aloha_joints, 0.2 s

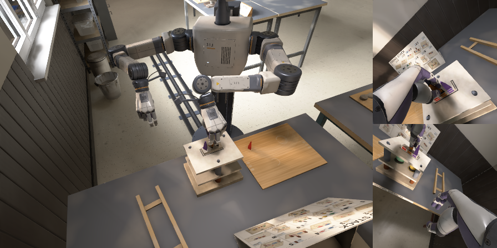R joints 79 64 -71 114 76 -66 23, 540 -230 203, 0 0 -100, 88 48 0, 40, tips 15 19 124, 24 74 125, 6 74 125, -10 40 66, -21 39 59. L joints 93 16 -87 88 53 -105 102, 621 57 219, 6 4 -100, -80 -59 -7, 0, tips 15 -40 124, 24 -55 125, 6 -55 125, -10 -42 56, -22 -42 51. Torso joints 644. Base. Camera 1163 162 878, -66 -25 -71, -27 96 -8
[1.621, 0.273, -1.515, 1.535, 0.916, -1.841, 1.778, 0.00, 0.015, -0.040, 0.124, 0.024, -0.055, 0.125, 0.006, -0.055, 0.125, -0.010, -0.042, 0.056, -0.022, -0.042, 0.051, 1.386, 1.110, -1.242, 1.994, 1.321, -1.151, 0.402, 0.42, 0.015, 0.019, 0.124, 0.024, 0.074, 0.125, 0.006, 0.074, 0.125, -0.010, 0.040, 0.066, -0.021, 0.039, 0.059, 0.644, 0.000, 0.000, 0.000]

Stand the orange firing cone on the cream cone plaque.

[1.621, 0.274, -1.514, 1.534, 0.917, -1.839, 1.776, 0.00, 0.016, -0.050, 0.120, 0.022, -0.048, 0.122, 0.006, -0.051, 0.123, -0.011, -0.043, 0.056, -0.021, -0.041, 0.052, 1.386, 1.109, -1.242, 1.993, 1.321, -1.151, 0.402, 0.42, 0.015, 0.019, 0.124, 0.024, 0.075, 0.125, 0.006, 0.075, 0.125, -0.010, 0.040, 0.066, -0.021, 0.039, 0.059, 0.644, 0.000, 0.000, 0.000]
